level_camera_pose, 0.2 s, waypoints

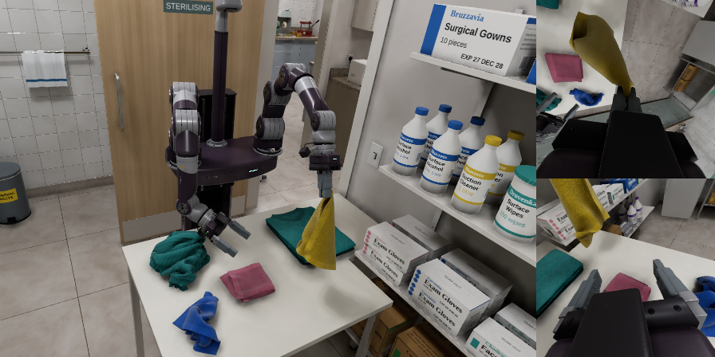R -12 804 982, 85 41 -33, -36 1 -93, 94. L 238 576 976, 13 90 -42, 46 -43 -78, 7. Base. Camera 1815, 5 48 87, 99 -10 0
R497701496585541467464501407094 L560644494513590458546457422007 B500500500

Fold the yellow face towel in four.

L560644494513590458546457422006
